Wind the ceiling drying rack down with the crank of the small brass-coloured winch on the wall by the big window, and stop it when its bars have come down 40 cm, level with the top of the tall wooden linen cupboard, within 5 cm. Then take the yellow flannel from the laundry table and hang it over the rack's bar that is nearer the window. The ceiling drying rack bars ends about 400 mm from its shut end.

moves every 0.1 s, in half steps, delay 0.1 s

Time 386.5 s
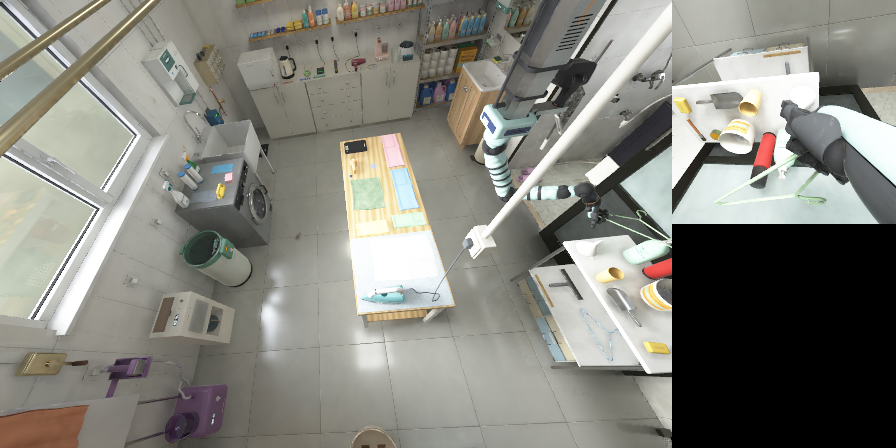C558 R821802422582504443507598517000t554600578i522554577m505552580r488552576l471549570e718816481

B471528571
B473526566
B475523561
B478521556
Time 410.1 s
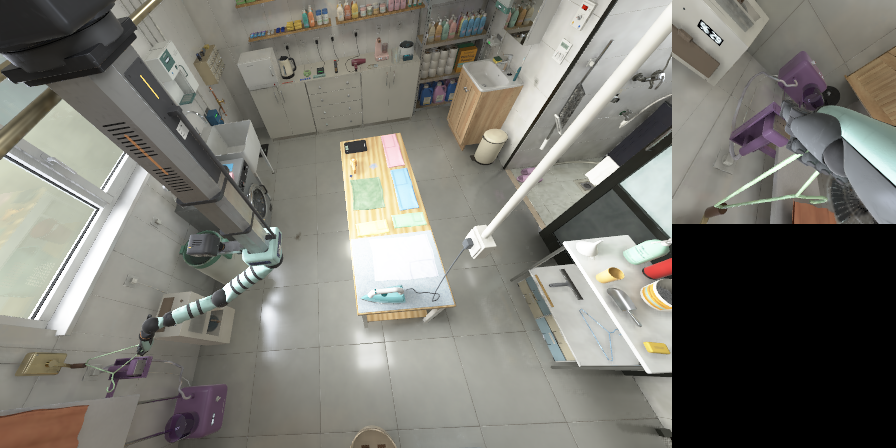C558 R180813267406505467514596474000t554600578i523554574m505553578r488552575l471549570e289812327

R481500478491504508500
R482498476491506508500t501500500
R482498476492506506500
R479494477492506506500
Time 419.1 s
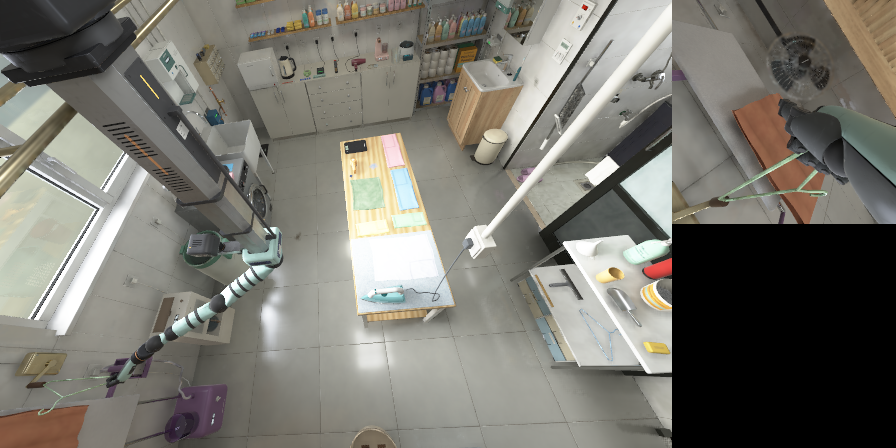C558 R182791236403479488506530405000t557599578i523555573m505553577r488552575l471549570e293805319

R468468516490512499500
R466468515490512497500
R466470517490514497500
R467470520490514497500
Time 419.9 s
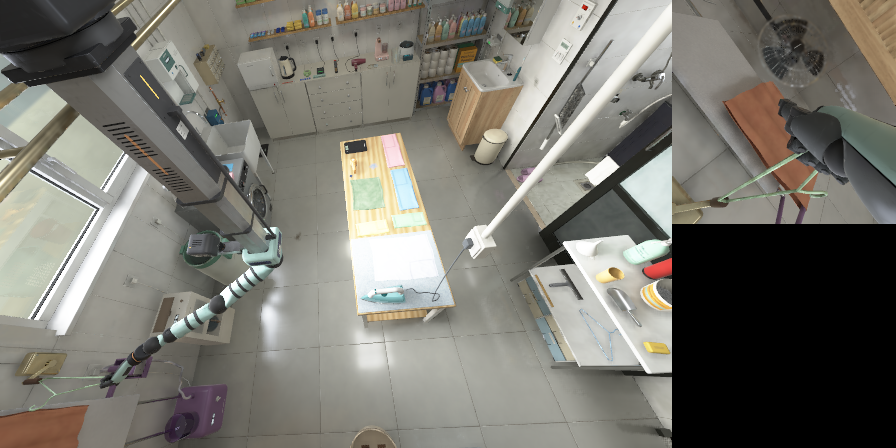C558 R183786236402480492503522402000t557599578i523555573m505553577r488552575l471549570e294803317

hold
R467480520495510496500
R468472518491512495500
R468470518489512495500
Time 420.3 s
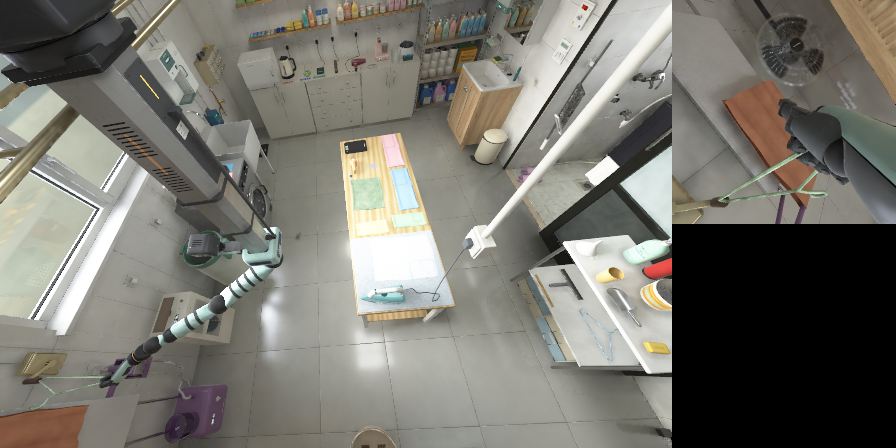C558 R183785236402481493503520402000t557599578i523555573m505553577r488552575l471549570e294802317

R469470520491512493500
R470470525493514494500
R471470523495514495500
R471470523498512493500
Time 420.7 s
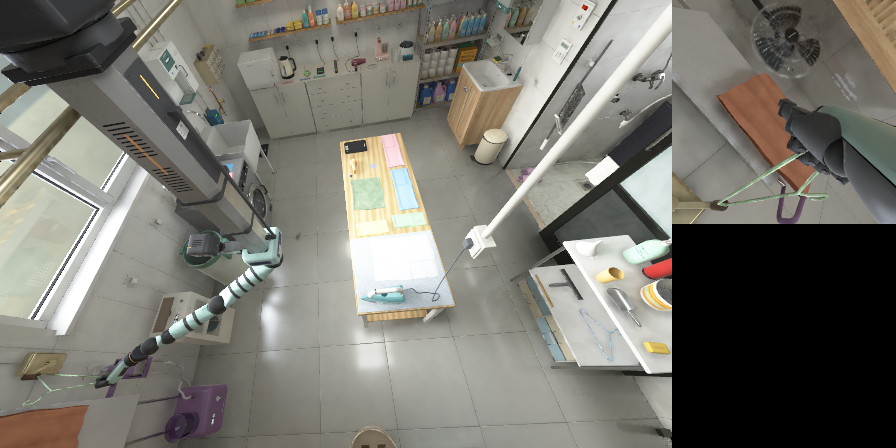C558 R183780237402483498500515401000t557599578i523555573m505553577r488552575l471549570e295799315

R473470523498512491500
R474472524498512491500
R476474524498510493500
hold
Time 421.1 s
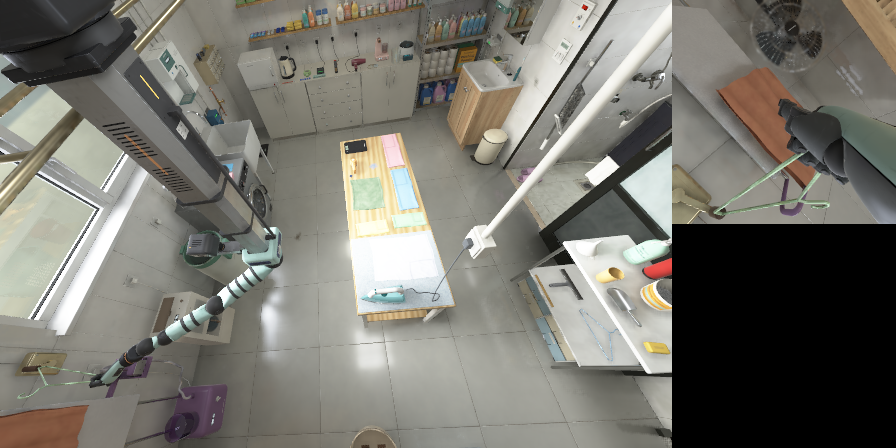C558 R182776238401487502496515401000t557599578i523555573m505552577r488552574l471549570e295795314

R478492519499506496500t501499501
R481494515
hold
hold
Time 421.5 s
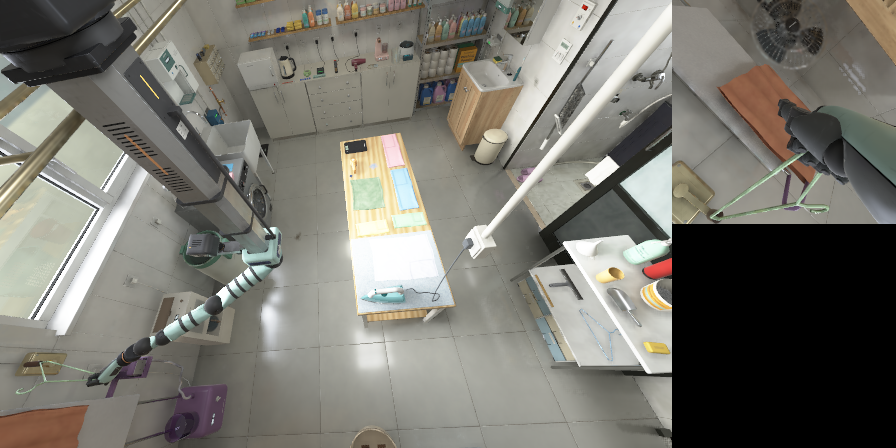C558 R181774239401488503495515401000t558599579i523555572m505552577r488552574l471549570e295794314

R485476537503500490500
R491454562509498484500
R491454566513496485500
R492474550517492490500
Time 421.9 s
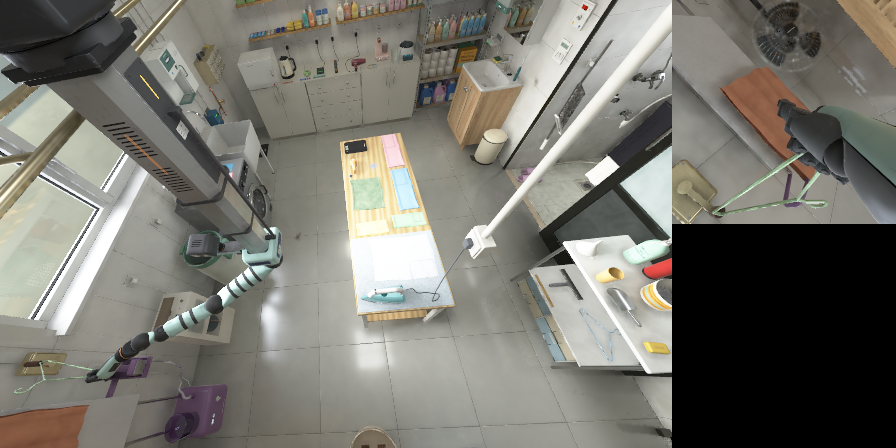C558 R183769246400495500499519402000t558598579i523555573m505553577r488552575l471549570e292797319

R497490532518492495500
R502500515511496497500
R507496498
R512486480
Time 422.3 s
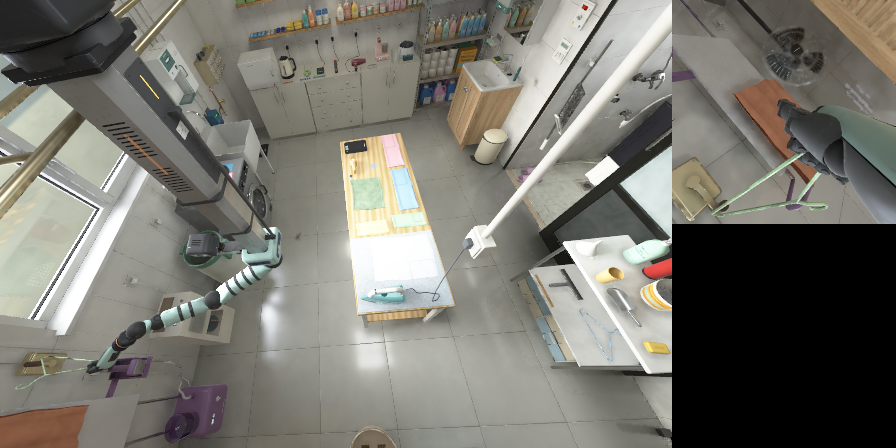C558 R183767251400499494505529405000t558598579i523555573m505553577r488552575l471549570e290797321

R509478476
R504484485500500500500
Rt501500500
hold
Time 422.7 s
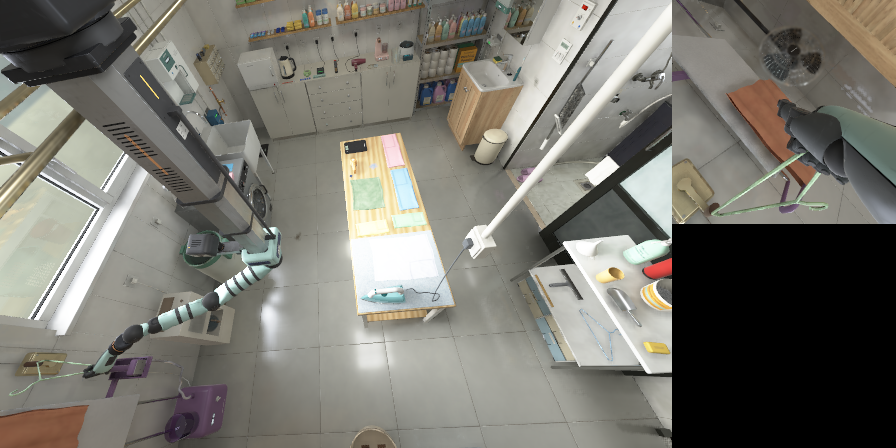C558 R185764247400499494505529405000t558598579i523555573m505553577r488552575l471549570e291793319

hold
R495514503502496499500
R493526504503492497500
R493520504
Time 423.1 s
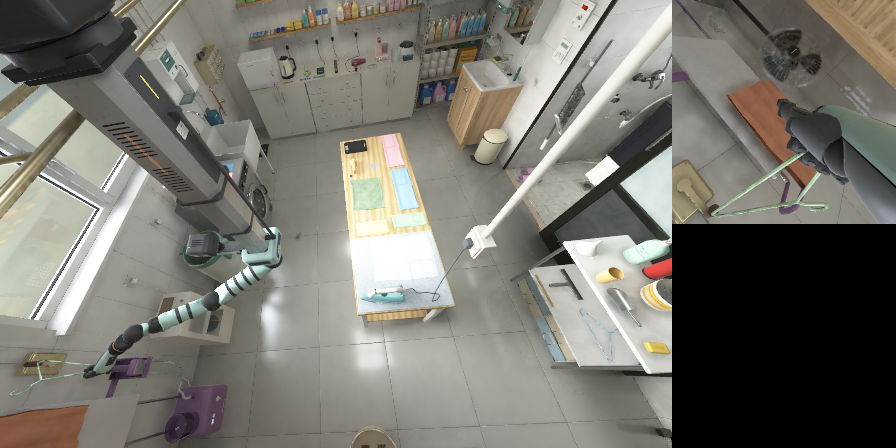C558 R184767247400500491509531405000t559598579i523555573m505553577r488552575l471549570e290794321

R496506501
hold
R496498501
R493498502498500501500
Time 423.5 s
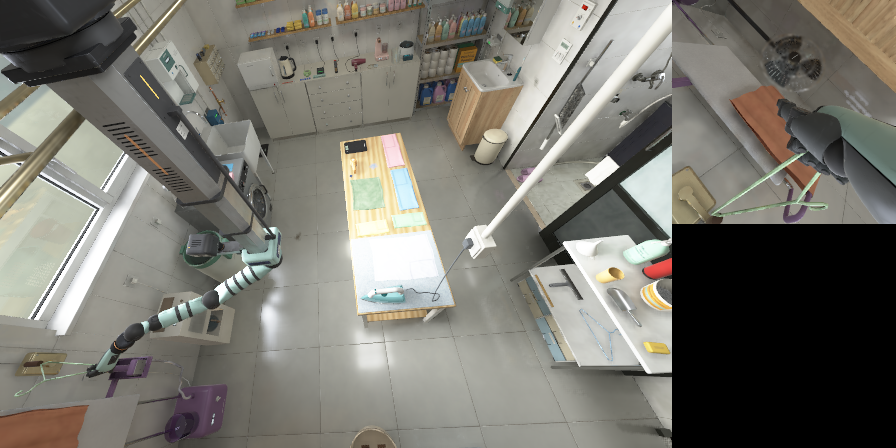C558 R183768247400501490509530405000t559598579i523555573m505553577r488552575l471549570e289793322

R491498504496502501500
R488500505494504500500
R484498504491508502500
R483500501489512503500
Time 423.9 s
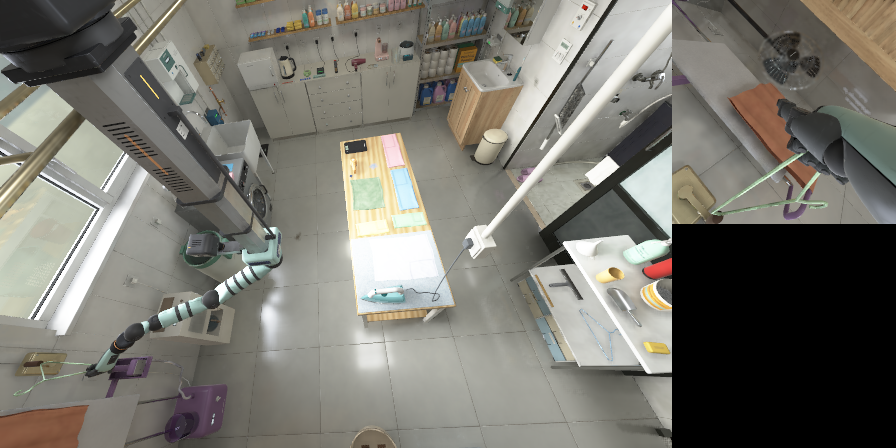C558 R183768247400500492508527404000t559598579i523555572m505553577r488552575l471549570e290794321

R480500498487514502500
R479500494485518502500t499500500
R478500498487518502500
R477496508492516500500
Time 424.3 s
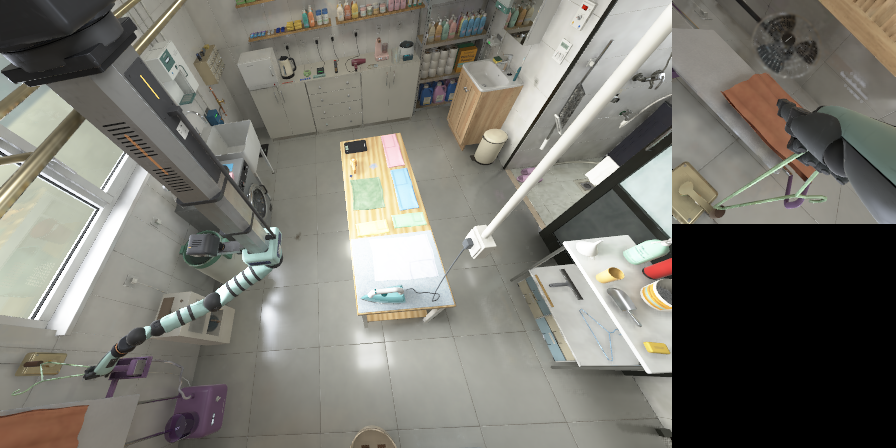C558 R183768244400498500500517402000t559598579i523555572m505553577r488552575l471549570e293794317

R475490522497512497500
R475488530501508496500
R475488537504508495500
R475490537504506495500
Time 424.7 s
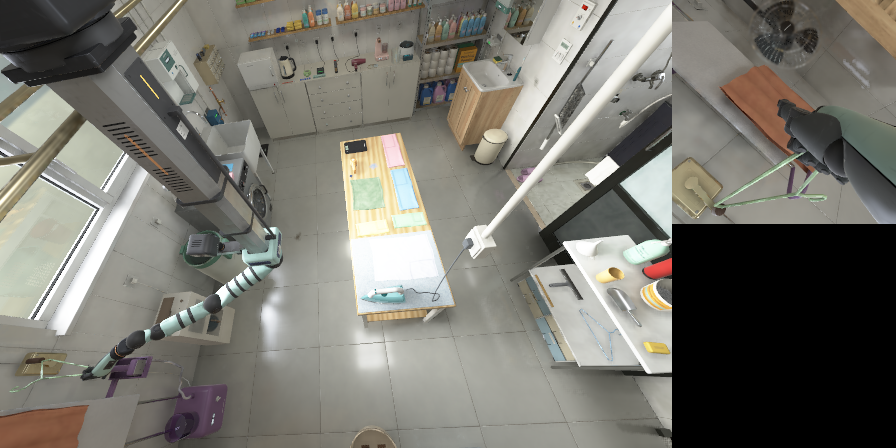C558 R183766247400500504496517402000t558598579i523555572m505553577r488552575l471549570e293793317

R476488535504504495500m500500499
R477492537504504495500
R477492535505504495500
R477496535506504493500
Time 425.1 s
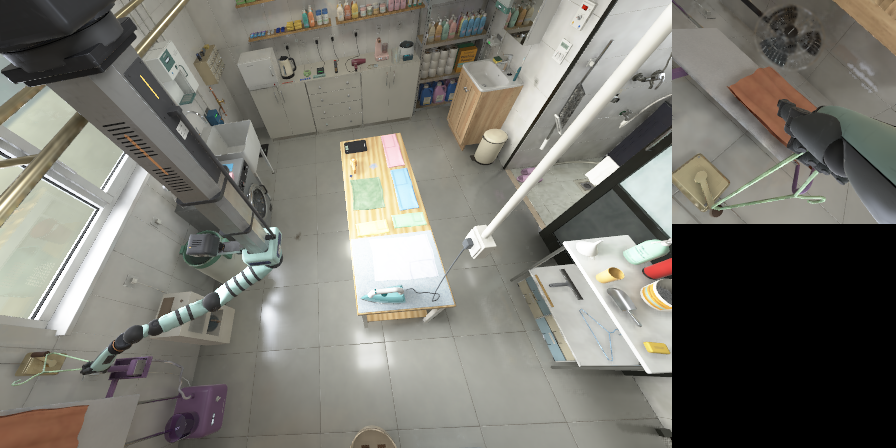C558 R182764251400503503497520402000t558598579i523555572m505553576r488552575l471549570e291793319

R477492535505502495500
R477496535507502496500
R478498533507502496500
R478498525505502497500
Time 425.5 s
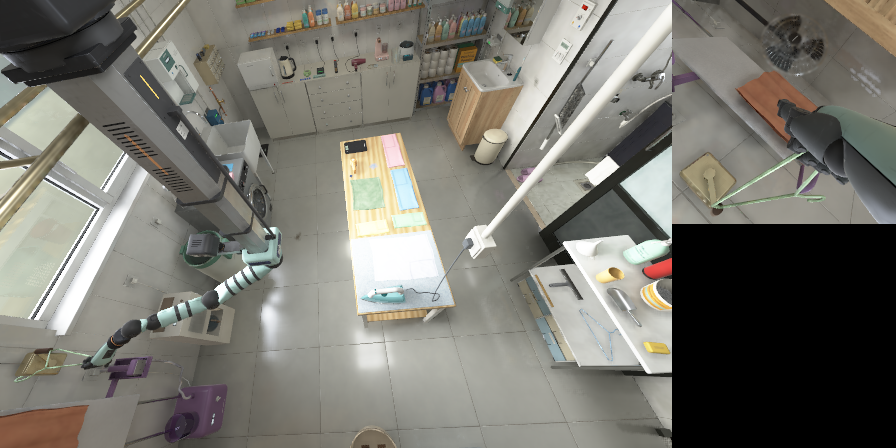C558 R182763256400507502500525403000t558598579i523555572m505553576r488552575l471549570e289792322

hold
hold
hold
R480500519504504499500
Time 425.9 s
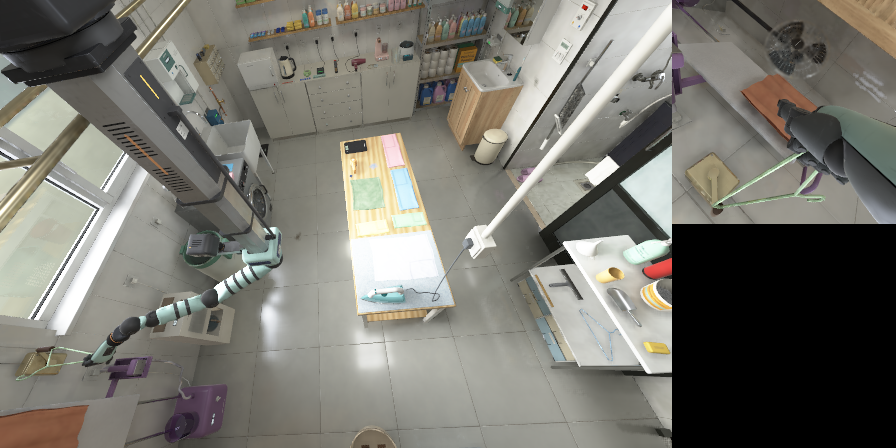C558 R182763258400508502501526403000t558598579i523555572m505553576r488552575l471549570e289791323

R480500527507502496500
R478498533509500496500t501500500
R477500535511500497500
R478502533514500496500
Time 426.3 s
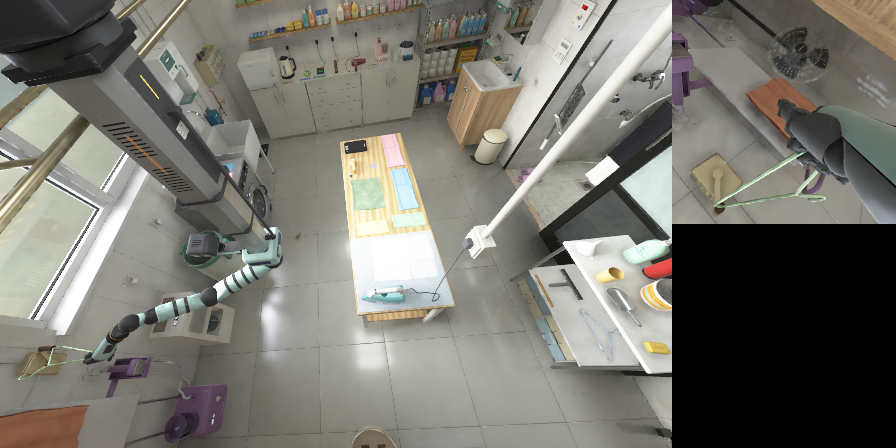C558 R182763262401511500503532405000t559598579i523555572m505553576r488552575l471549570e287790326

R476504533514500496500
R476506533514500496500i500500499
R476506535514498496500
R476504533513498498500
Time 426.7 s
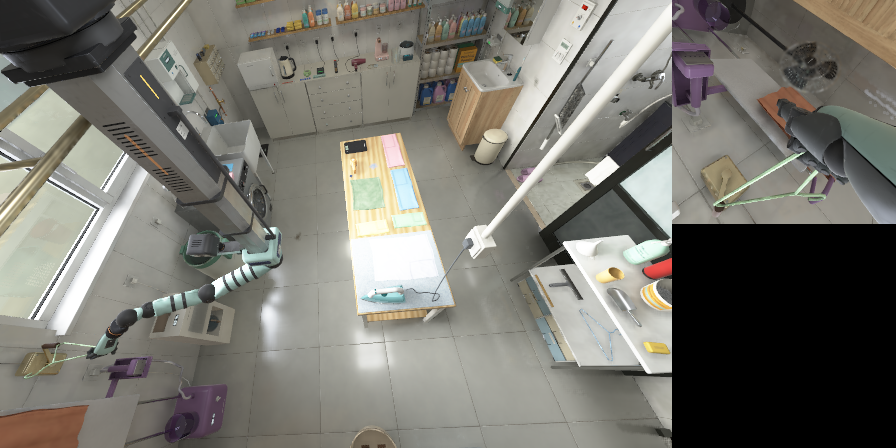C558 R181763266401514498508541409000t559598579i523556572m505553576r488552575l471549570e284785330

R476508533513500498500
R477508529515498498500
R477508531515498498500
R477512531513498498500
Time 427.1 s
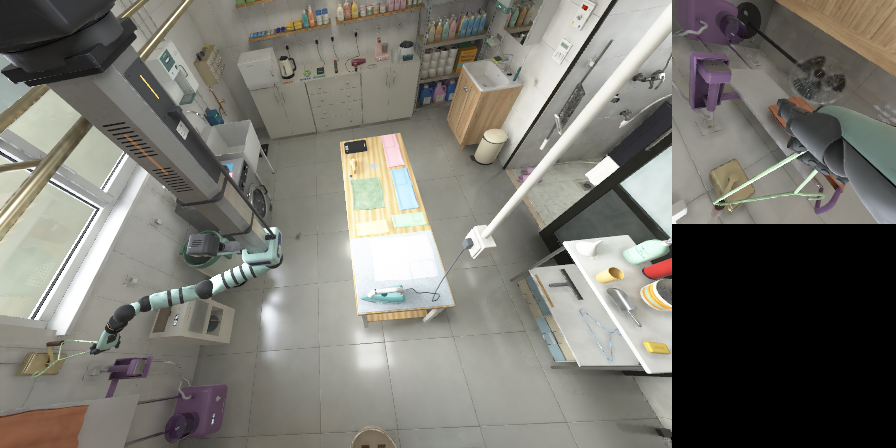C558 R180764271402517495513550415000t559598579i523556572m505553576r488552575l471549570e283781334

R477512529513498498500
R477514529513498499500
R480512526511498499500
R480510519506500500500
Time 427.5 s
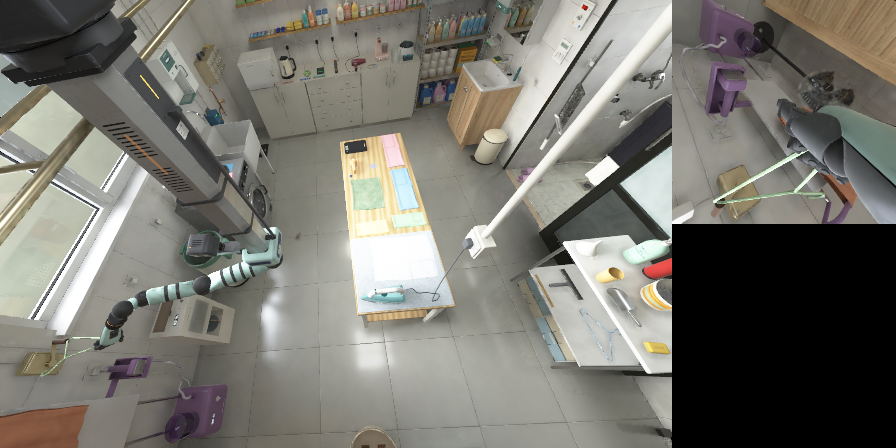C558 R180767276402520493518558421000t559598579i523556572m505553576r488552575l471549570e282776337

hold
R483504508
hold
R483504508501502502500
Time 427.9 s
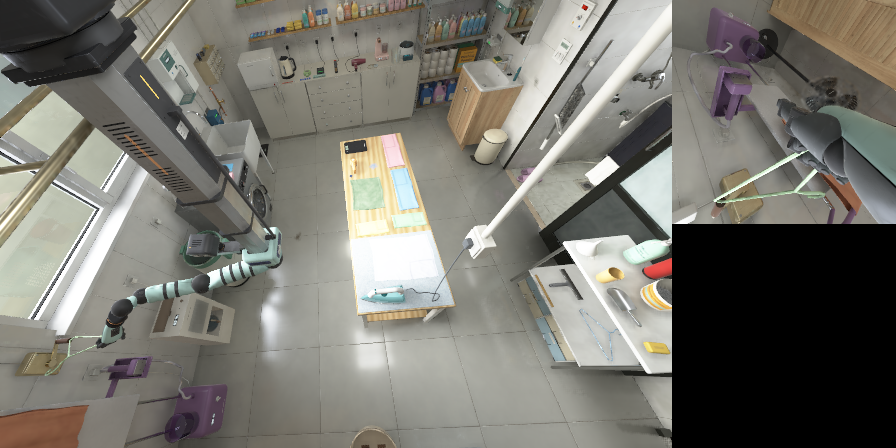C558 R179767277403521492519559422000t559598579i523556572m505553576r488552575l471549570e281775338

R482508513505500504500
R482512520510498503500
R481516522510496501500
R481516522510496501500
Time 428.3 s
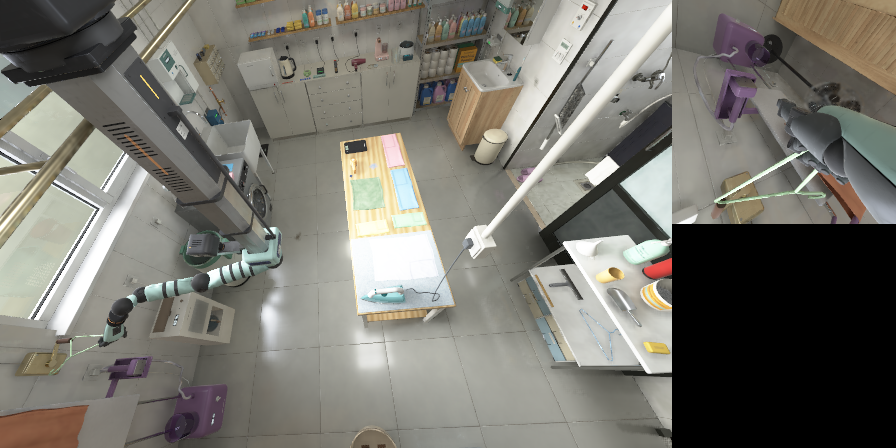C558 R179769279403522489523563426000t559598579i523556572m505553576r488552575l471549570e281773340

R482520520510498503500
R480520519508498502500
R480520517508496502500
R480518517510496503500
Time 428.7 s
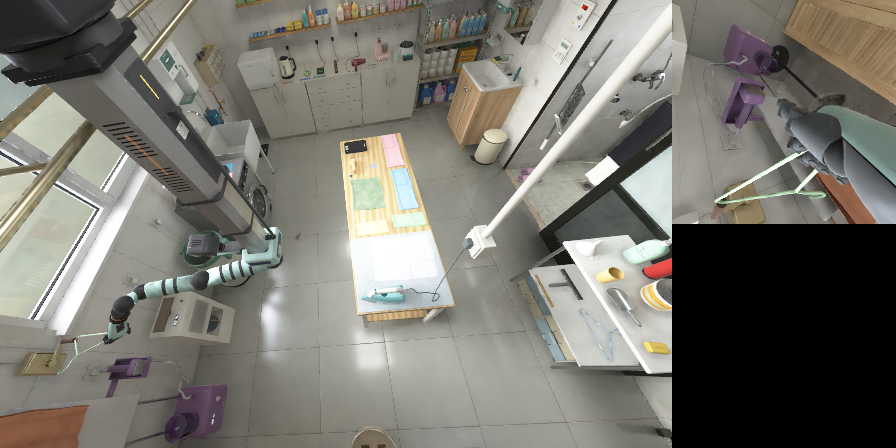C558 R179773282404523486526568431000t559598579i523556572m505553576r488552575l471549570e280772342

R483522516508498502500
R484522514508498502500
R482522513507496504500
R482520512507496504500
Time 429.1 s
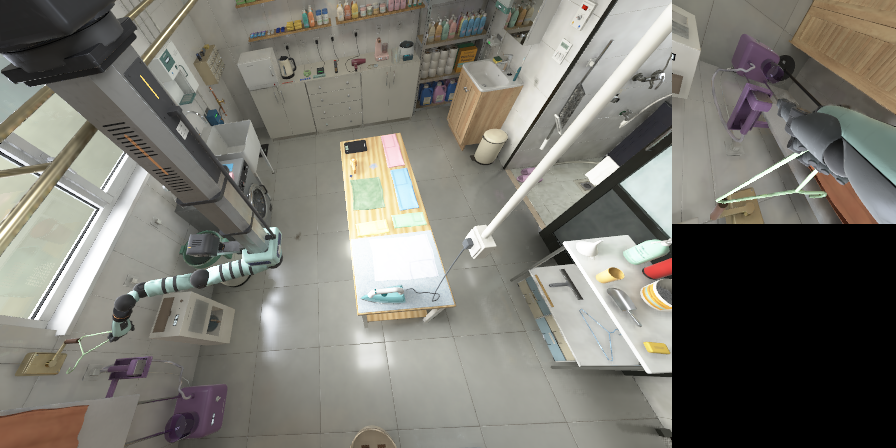C558 R178777284404524483529572437000t559598579i523556572m505553576r488552575l471549570e279773344

R482524512507498504500
R485522508507498504500
R485524508505498504500t499500500
R484522506505498505500
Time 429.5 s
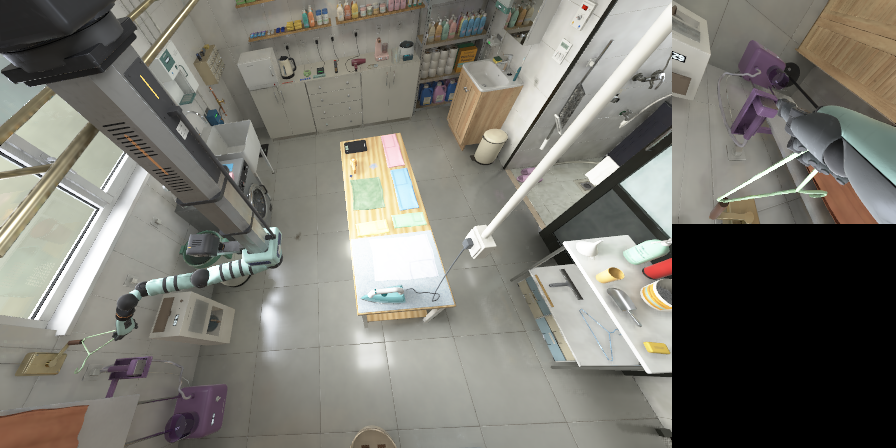C558 R178781285405524480531575442000t559598579i523556572m505553576r488553575l471549570e279775345

hold
R487504502501502502500
hold
hold
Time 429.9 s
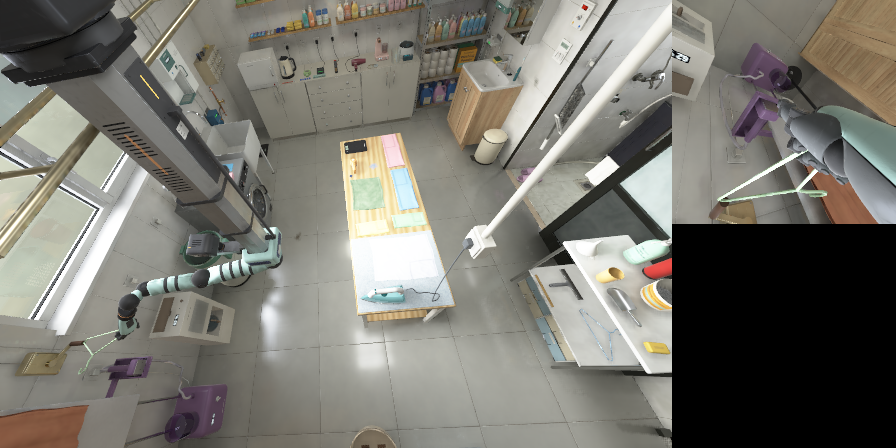C558 R178783286405524479532576444000t558598579i523556572m505553576r488553575l471549570e278776345

R486510504503500505500
R486518504505498505500
R486522504505498505500
R487522502505498505500
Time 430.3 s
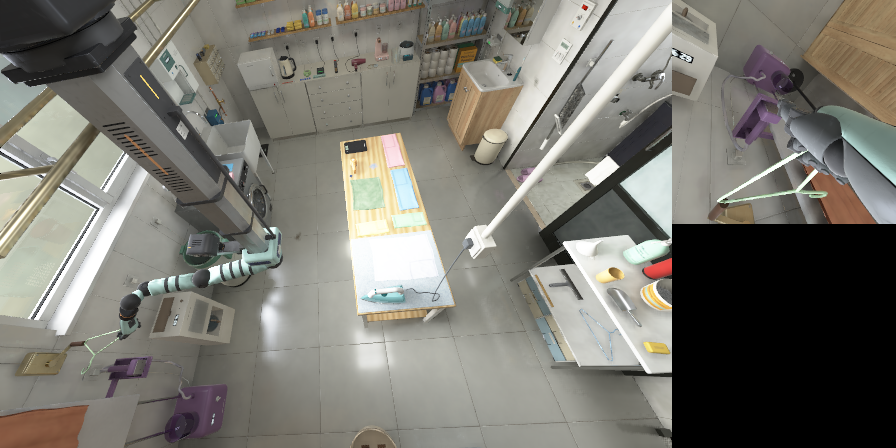C558 R178787286406523476533579448000t558598579i523556572m505553576r488553575l471549570e278779346

R485524500505498505500
R486524498503500505500
R486524498503500505500
R486522498502500507500
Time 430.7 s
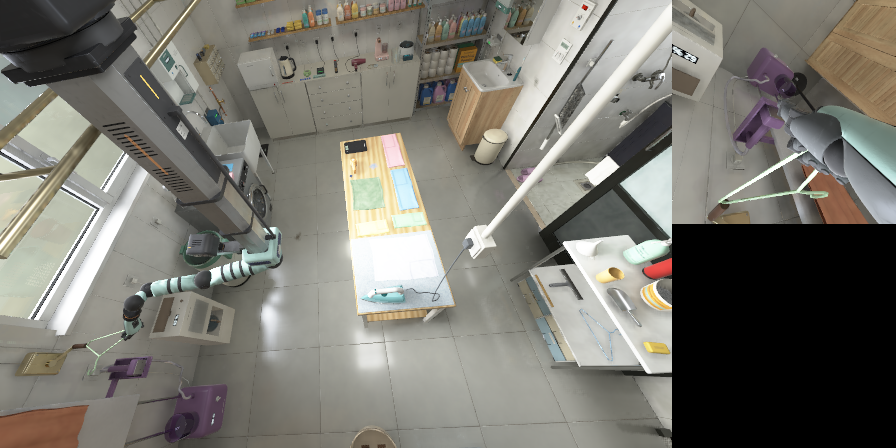C558 R177791286406522474533581451000t558598579i523556572m505553576r488552575l471549570e278783346

R487522496500500506500
R487522494499500504500
R487522494498500506500
R487522494498500506500
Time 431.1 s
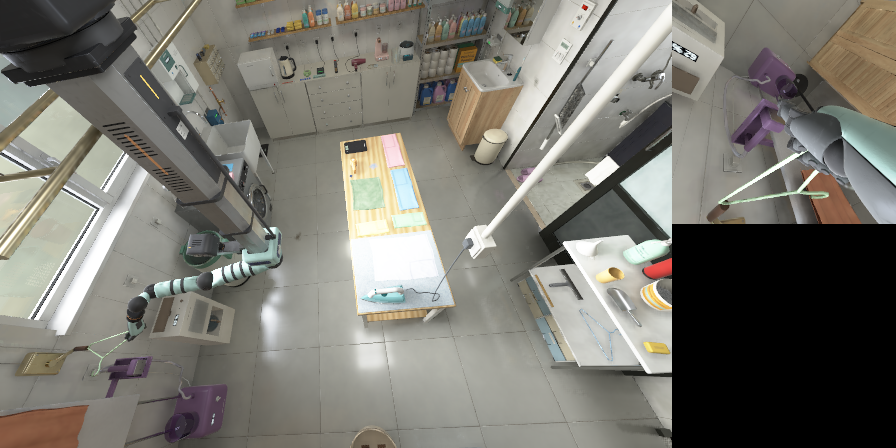C558 R177796284406520472532582452000t558598579i523556572m505553576r488552575l471549570e277790345

R488522492498500506500
R486520490496502505500
R486522490496502505500
R486518490496502505500
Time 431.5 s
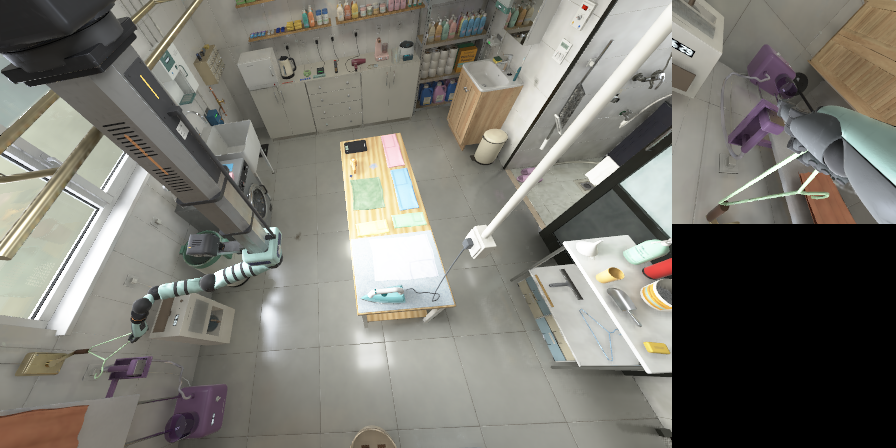C558 R178800282406517469531582451000t558598579i523556572m505553576r488552575l471549570e278796345

R487510494497502503500
hold
hold
hold
R488508492497504503500
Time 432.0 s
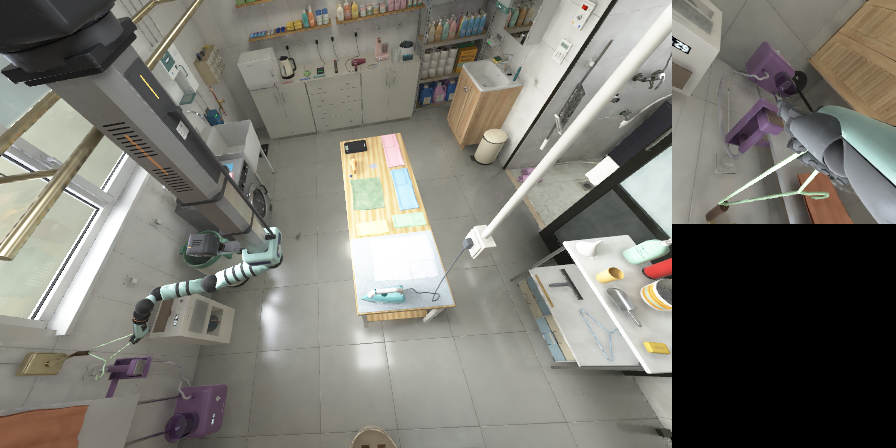C558 R178802282407516469531581451000t558598579i523556572m505553576r488552575l471549570e278797345

R487516486495502505500
R487518486493502504500
R487514488493504504500
R486516484493504504500
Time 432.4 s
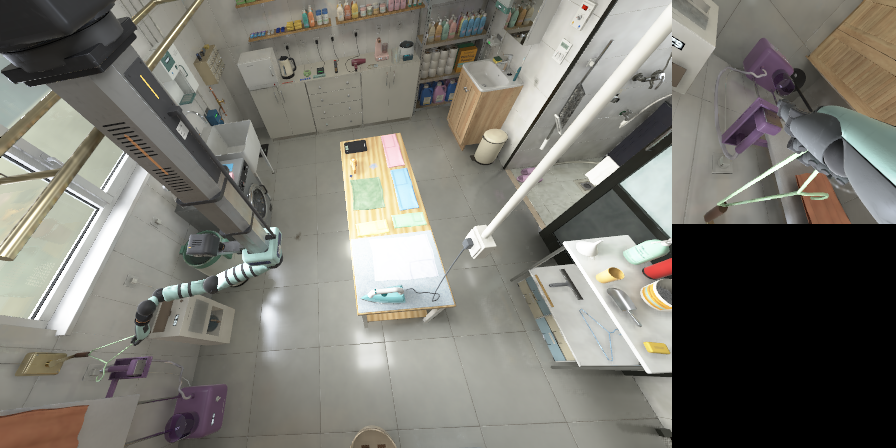C558 R178805279407514467530580448000t558598579i523556572m505553576r488552575l471549570e279803344

R486514484493502504500
R486512484493502504500
R486512484492504506500
R487512482492504506500t501500500
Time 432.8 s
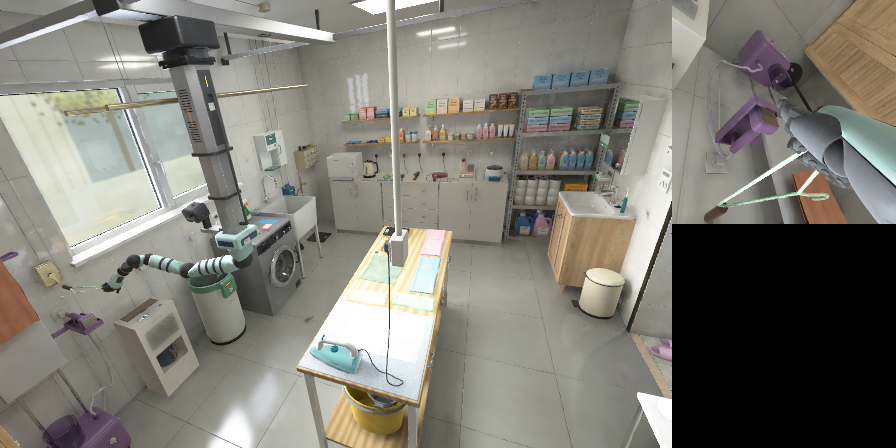C524 R127733636401511513500578437000t558598579i523556572m505553576r488552575l471549570e249732648

R480510492495504507500
R478508492493504508500
R478508490493504508500
R478506490493504508500
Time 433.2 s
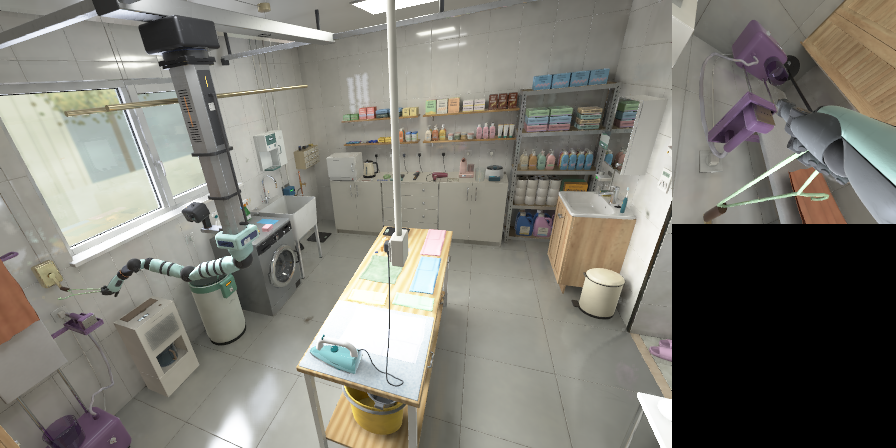C524 R126736633401507513497575434000t559598579i523556572m505553576r488552575l471549570e249736646

R475504489494504509500
R475504489496504509500
R477504488495504507500
R476502491493506508500
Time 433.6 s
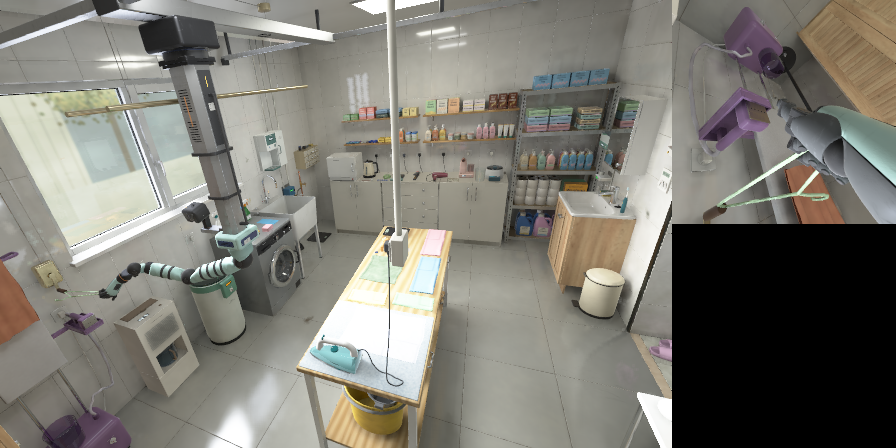C524 R124738629401503512494572431000t559598579i523556572m505553576r488552575l471549570e250739644

R476500493493506508500
R479496496
R480494504
hold
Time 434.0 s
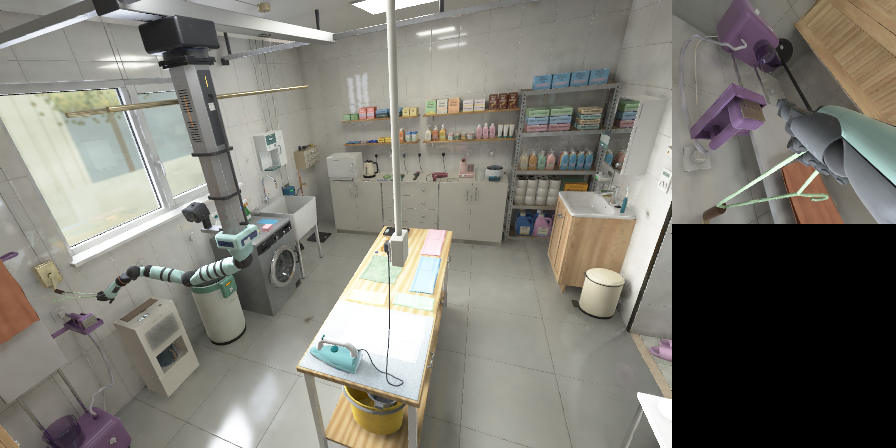C524 R123739626401501513491570429000t559598579i523556572m505553576r488552575l471549570e250741643

hold
R480494502497504505500
R479496496495506507500
R476498493495506507500
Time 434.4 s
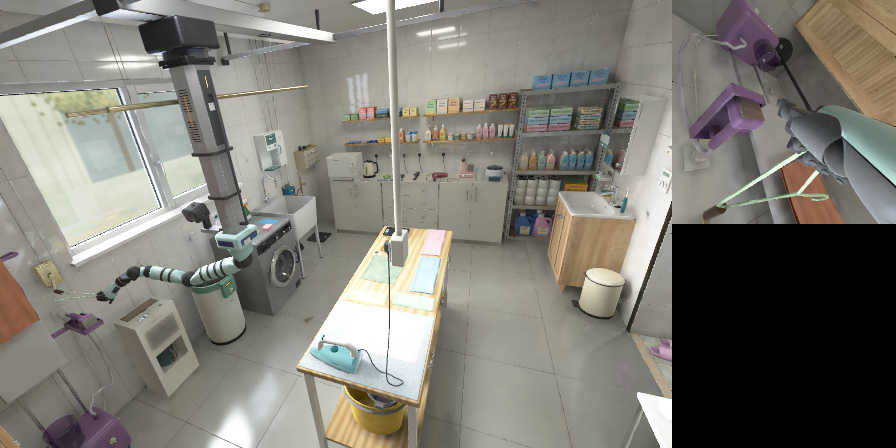C524 R122740625401500513490569428000t559598579i523556572m505553576r488552575l471549570e251742642

R476496491495506507500
R474494493495506507500
R474494491495506507500
R474492491495506507500
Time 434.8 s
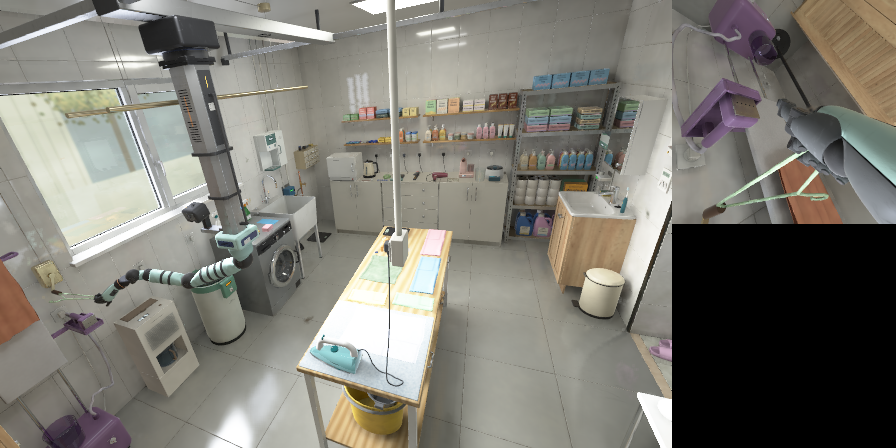C524 R121741622401496514487566426000t559598579i523556572m505553576r488552575l471549570e251743639

R474492491495506507500
R474490493495506507500
R474490493495508507500
R474488493493508508500
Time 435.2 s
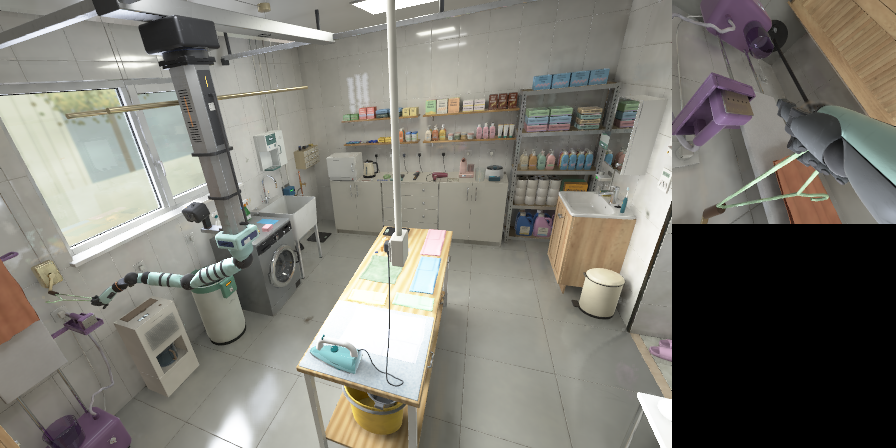C524 R119741617401493515484563424000t559598579i523556572m505553576r488552575l471549570e251743637

R474486493495508507500
hold
R479486508
hold
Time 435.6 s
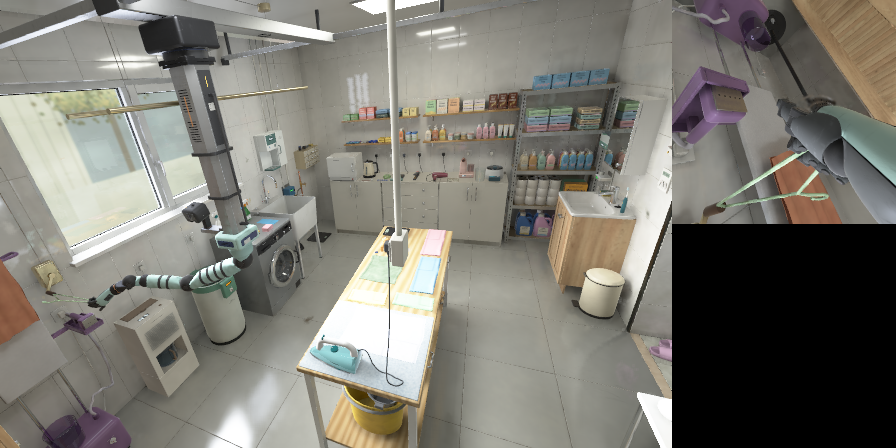C524 R118741615402491517481562424000t559598579i523556572m505553576r488552575l471549570e251743635

hold
R483484497494508501500
R484482483489510498500
R486484474487510497500
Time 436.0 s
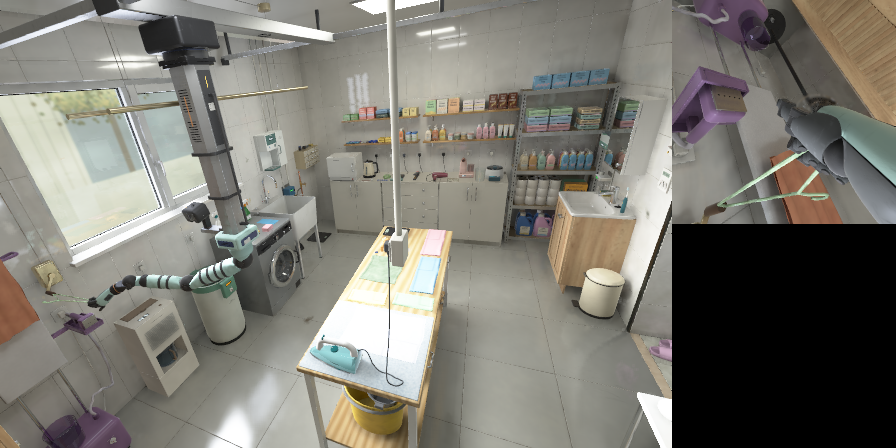C524 R118740613402492518481560422000t559598579i523556572m505553576r488552575l471549570e251743633

R493486477489508496500
R499492484
R506496489500502498500
R502496479
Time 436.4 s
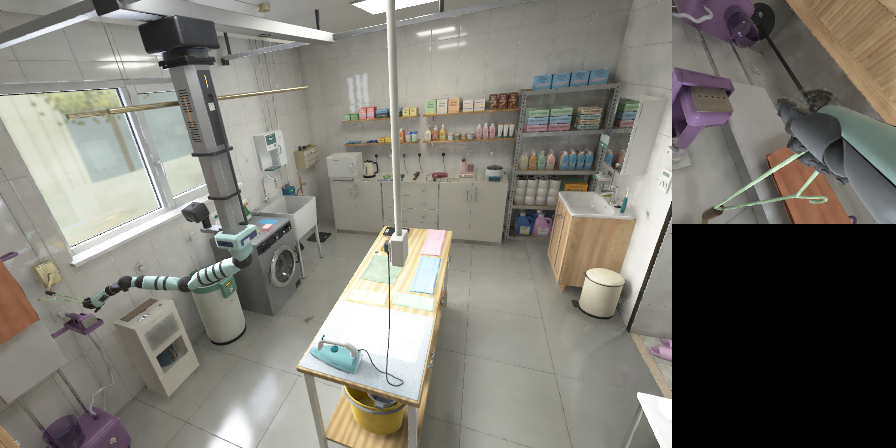C524 R118738609403496522479556420000t559598579i523556572m505553576r488552575l471549570e251742630

R496490470
R495488477
hold
hold
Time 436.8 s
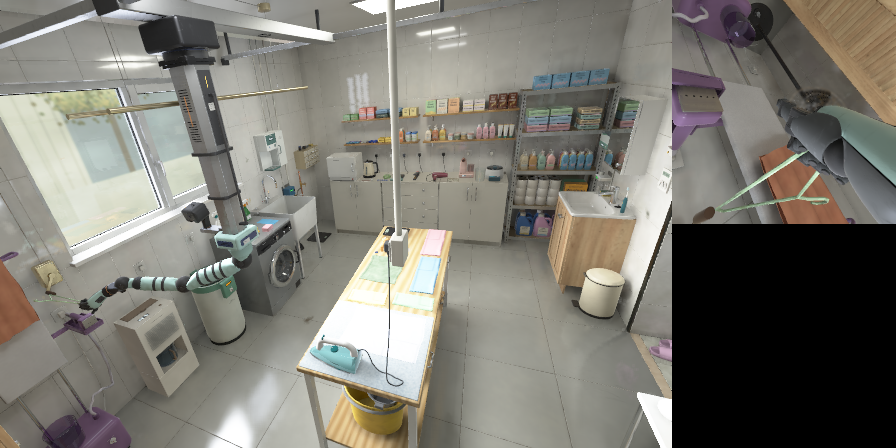C524 R117736604403496523479556420000t559598579i523556572m505553576r488552575l471549570e250740627

hold
R507514525
R516528548502502498500
R512524538
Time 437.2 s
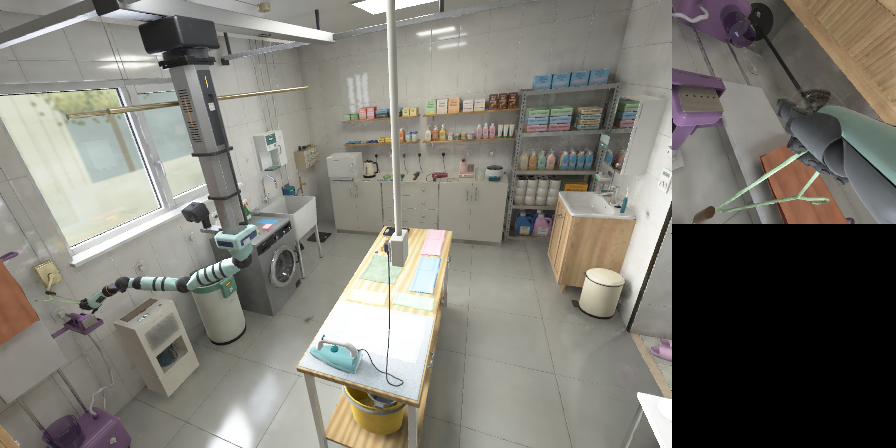C524 R118739608403497523479556420000t559598579i523556572m505553576r488552575l471549570e252745630

R500504510
R494496499
R495500503
R495500505
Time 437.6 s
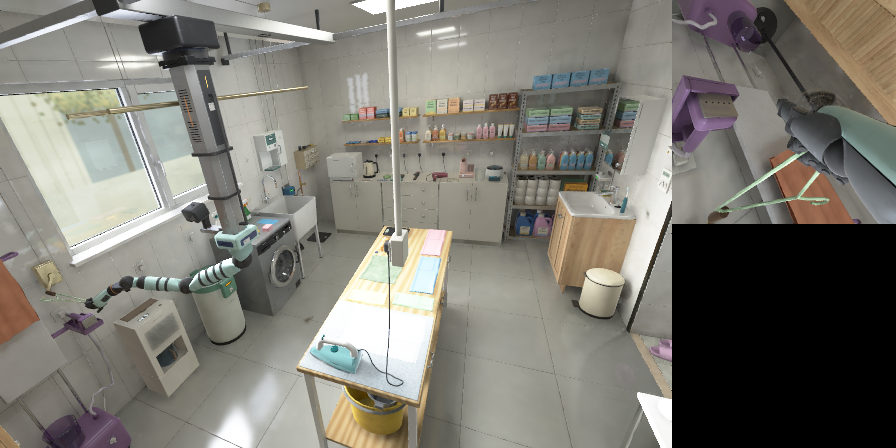C524 R119740611403497523479557420000t559598579i523556572m505553576r488552575l471549570e251744631

R495496505498502502500
R493496508
R491498514501502504500
R490496520503500505500
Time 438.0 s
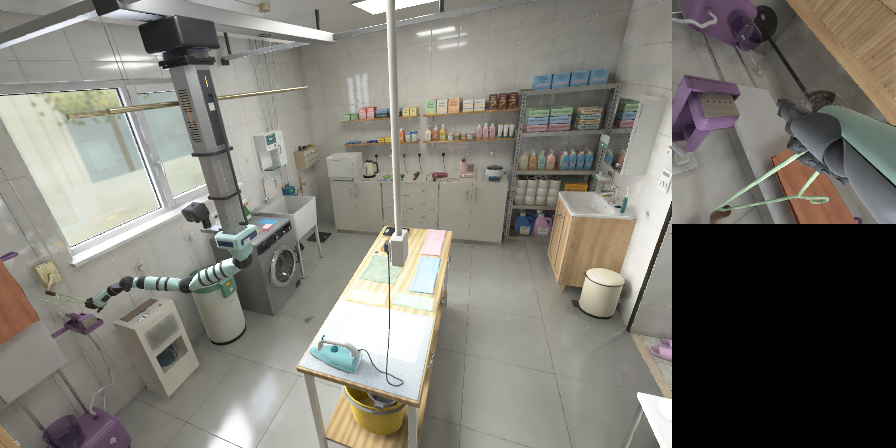C524 R119740612403497524479556420000t559598579i523556572m505553576r488552575l471549570e251744631

R489498527505498505500
R488498531509498506500
R486498530509498506500
R479494519506500507500
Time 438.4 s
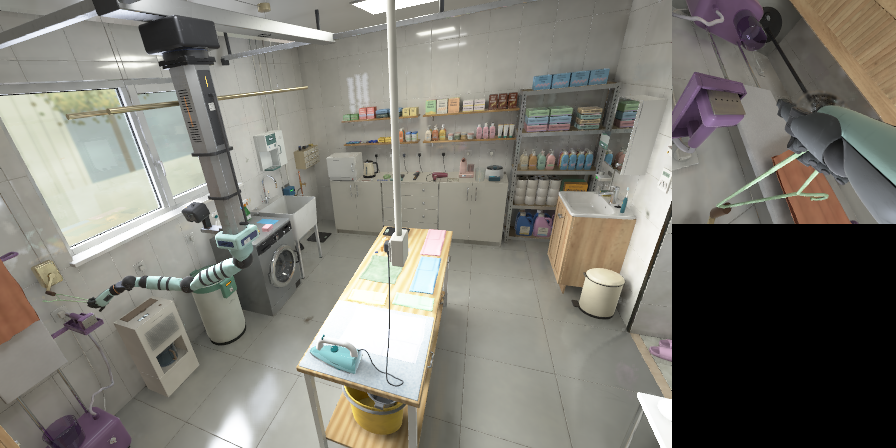C524 R119742615402493520480560423000t559598579i523556572m505553576r488552575l471549570e252746634

R475490505500504510500
R473484496496506509500
R472482494496508509500
R470478494496508509500
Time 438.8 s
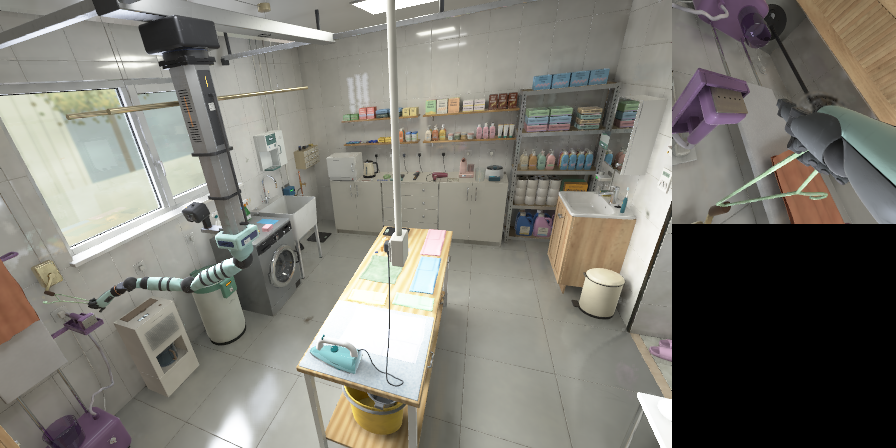C524 R118742614403489519478560423000t559598579i523556572m505553576r488552575l471549570e252745632

R472480492493508508500
R472476494493508508500
R473476496496510509500
R471472496496510509500
